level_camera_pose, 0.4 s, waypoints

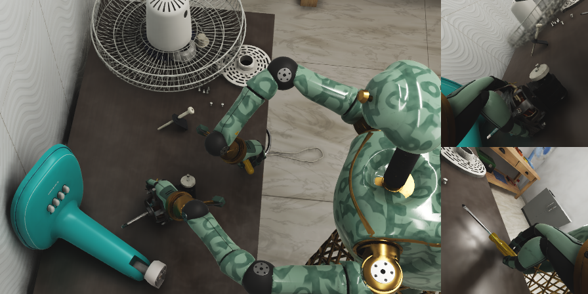R 114 1582 877, -1 100 -1, 90 1 44, 12, tips 13 25 104, 17 50 105, 3 49 105. L -87 1567 761, -14 98 11, 61 18 -77, 71, tips 4 1 103, 19 -84 106, 4 -81 105. Camera 1615, 3 86 50, 100 -3 0
R528896469499600499590501544012t500500500i500500500m500500500 L478892440486598511561518423071t500500500i500500500m500500500

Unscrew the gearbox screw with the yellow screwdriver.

R526893472501600491575505566000t501512497i500492497m500495498 L478893440485598511561518423056t511452490i498531502m500517499
